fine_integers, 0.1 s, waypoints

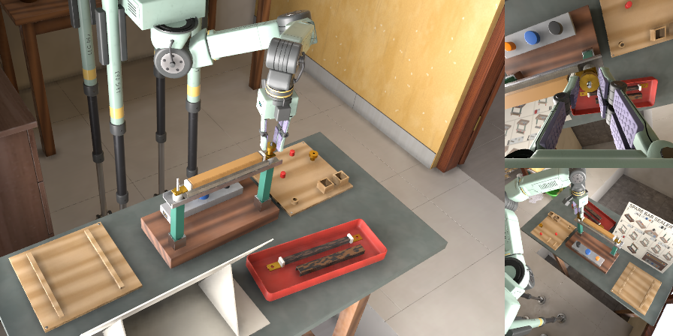R 684 28 267, 0 1 -100, 27 96 1, 25. Base. Camera 1525 -690 1166, -58 46 -67, 55 83 10
68355,2829,26678,4315,31111,83,2548,0,0,0

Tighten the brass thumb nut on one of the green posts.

68283,2828,26720,4218,31150,139,2044,39,4,5
